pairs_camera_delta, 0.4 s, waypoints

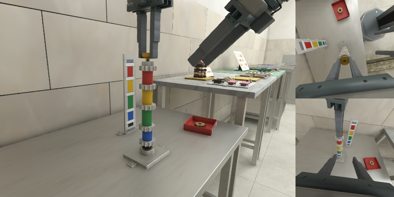R 137 -99 455, -54 57 62, 67 -16 73, 66. L 1 -128 512, -1 97 23, 73 16 -66, 33. Base. Camera 318, 1 -97 -23

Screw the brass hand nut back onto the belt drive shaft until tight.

L: position x=+0 y=+2 z=+1 rotation rx=-0.1 ry=+10.7 rz=+2.5 grip=-32 | base forward=+0 left=+0 turn_left=+0.0
